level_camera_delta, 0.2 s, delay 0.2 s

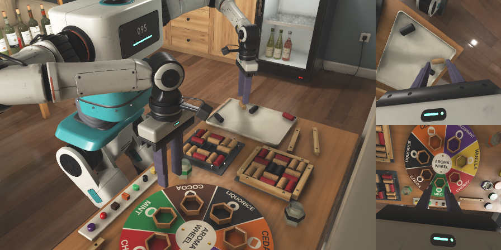R -46 501 552, 0 100 0, -59 0 -81, 40. L 218 614 1142, 0 100 0, -15 0 99, 52. Base. Camera 668, -1 55 84, 100 1 0

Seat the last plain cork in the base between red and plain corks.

R500500500 L500504499500500500500 B500500500
